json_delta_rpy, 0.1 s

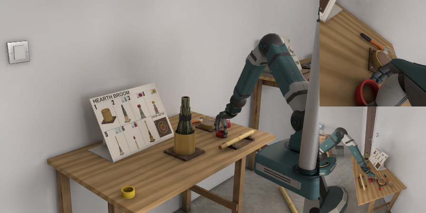R 607 -129 19, 0 0 -100, 97 -26 0, 54, tips 15 9 124, 21 78 126, 5 78 126. Base. Camera -625 1170 719, 77 -56 -30, -59 -81 0

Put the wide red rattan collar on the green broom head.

{"arm": {"grip": 0.38, "thumb": {"thumb_x": 0.2, "thumb_y": 4.2, "thumb_z": -0.1}, "index": {"index_x": -0.9, "index_y": -2.8, "index_z": -0.1}, "middle": {"middle_x": 0.0, "middle_y": -2.0, "middle_z": -0.2}}}
